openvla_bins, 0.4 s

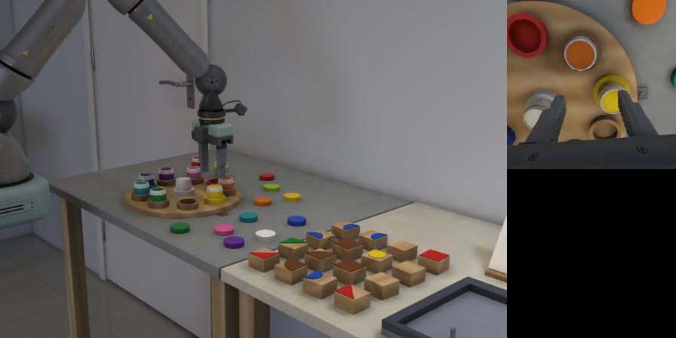R -102 2 1644, 0 97 26, 66 20 -73, 58. Camera 522, 0 -97 -26

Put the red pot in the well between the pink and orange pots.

114 109 198 128 128 128 134
